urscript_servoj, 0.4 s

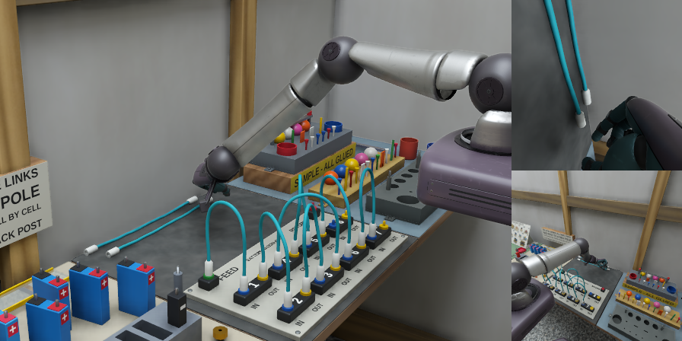R joints 10 92 30 53 55 -54 -118, 744 -102 51, 2 -76 -65, 100 2 0, 12, tips 15 28 124, 15 66 125, 6 44 74, -10 40 66, -21 39 59. Torso joints 887. Base. Camera -218 1218 714, 51 -79 -35, -83 -55 3
servoj([0.1762, 1.5971, 0.5282, 0.9297, 0.9614, -0.9450, -2.0525])
rq_move(223)
set_thumb([0.015, 0.028, 0.124])
set_index([0.015, 0.066, 0.125])
set_middle([0.006, 0.044, 0.074])
set_ring([-0.010, 0.040, 0.066])
set_little([-0.021, 0.039, 0.059])
set_torso([0.887])
set_base([0.000, 0.000, 0.0000])

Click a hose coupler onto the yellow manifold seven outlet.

servoj([0.1815, 1.5823, 0.5260, 0.9587, 0.9535, -0.9537, -2.0339])
rq_move(224)
set_ring([-0.010, 0.040, 0.067])
set_base([0.045, 0.000, 0.0000])
